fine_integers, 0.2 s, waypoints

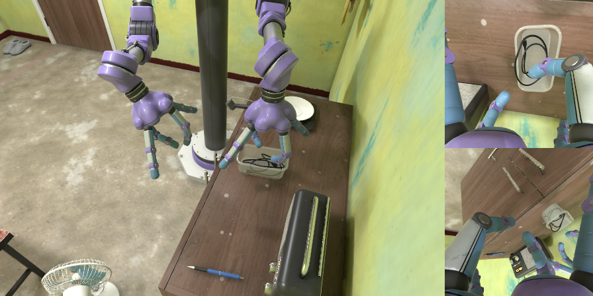R 736 -151 110, 20 50 -84, 32 78 54, 25, tips 0 -22 179, 143 0 160, 0 22 179, -146 0 157. L 807 103 116, 13 0 -99, -91 -40 -12, 55, tips 0 37 167, 144 0 159, 0 -38 168, -146 0 157. Camera 1344 -76 720, -68 6 -73, 9 100 0
73567,-15054,11018,5575,28626,8408,2453,0,-2216,17866,14338,-2,15996,-20,2197,17865,-14611,0,15735,80683,10258,11618,-25657,16729,-1698,5451,0,3660,16748,14440,-11,15907,-12,-3751,16785,-14605,-4,15746

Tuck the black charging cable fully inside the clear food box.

73567,-15032,11032,5576,28625,8411,2498,0,-2224,17867,14628,-2,15730,-20,2230,17880,-14604,0,15743,82131,9620,11618,-23910,18280,-2491,5544,0,3732,16778,14700,-11,15653,-11,-3789,16803,-14544,-5,15817
